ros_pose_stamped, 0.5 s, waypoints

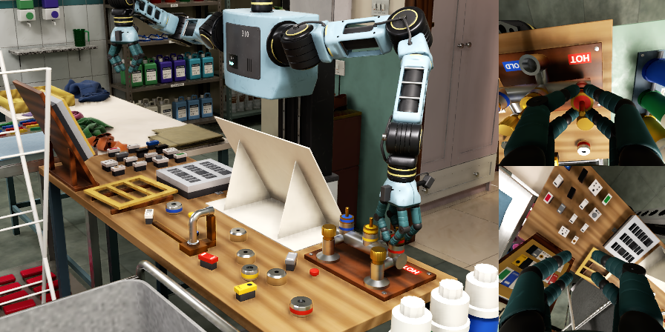R 320 -399 355, 0 0 -100, -71 71 0, 27, tips 19 -22 131, 19 22 131, -19 22 131, -19 -22 131. L 96 643 109, 0 -1 -100, 1 100 -1, 4, tips 20 10 130, 19 -11 130, -19 -10 130, -19 11 130. Base. Camera 1011 1592 684, -47 -83 -31, -87 50 -1
right_pose: {position: {x: 0.3201, y: -0.3995, z: 0.3554}, orientation: {x: 0.384, y: -0.923, z: -0.001, w: 0.001}}
right_gripper: {position: 0.0272}
right_thumb: {thumb_x: 0.0186, thumb_y: -0.0217, thumb_z: 0.1312}
right_index: {index_x: 0.0186, index_y: 0.0217, index_z: 0.1313}
right_middle: {middle_x: -0.0186, middle_y: 0.0217, middle_z: 0.1313}
right_ring: {ring_x: -0.0186, ring_y: -0.0218, ring_z: 0.1313}
left_pose: {position: {x: 0.0959, y: 0.6434, z: 0.1094}, orientation: {x: 0.006, y: 1.000, z: -0.003, w: 0.001}}
left_gripper: {position: 0.0043}
left_thumb: {thumb_x: 0.0195, thumb_y: 0.0099, thumb_z: 0.1296}
left_index: {index_x: 0.0186, index_y: -0.0106, index_z: 0.1300}
left_middle: {middle_x: -0.0186, middle_y: -0.0101, middle_z: 0.1299}
left_ring: {ring_x: -0.0186, ring_y: 0.0110, ring_z: 0.1299}
base: {forward: 0.0000, left: 0.0000, turn_left: 0.000}

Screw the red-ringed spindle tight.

right_pose: {position: {x: 0.3200, y: -0.3998, z: 0.3552}, orientation: {x: 0.384, y: -0.923, z: -0.002, w: 0.002}}
right_thumb: {thumb_x: 0.0186, thumb_y: -0.0221, thumb_z: 0.1313}
right_index: {index_x: 0.0186, index_y: 0.0217, index_z: 0.1314}
right_middle: {middle_x: -0.0186, middle_y: 0.0217, middle_z: 0.1314}
right_ring: {ring_x: -0.0186, ring_y: -0.0217, ring_z: 0.1314}
left_pose: {position: {x: 0.0960, y: 0.6435, z: 0.1109}, orientation: {x: 0.618, y: 0.786, z: -0.002, w: 0.002}}
left_gripper: {position: 0.0000}
left_thumb: {thumb_x: 0.0185, thumb_y: 0.0017, thumb_z: 0.1265}
left_index: {index_x: 0.0186, index_y: 0.0030, index_z: 0.1238}
left_middle: {middle_x: -0.0181, middle_y: 0.0043, middle_z: 0.1233}
left_ring: {ring_x: -0.0186, ring_y: -0.0025, ring_z: 0.1241}
base: {forward: 0.0003, left: 0.0000, turn_left: 0.000}
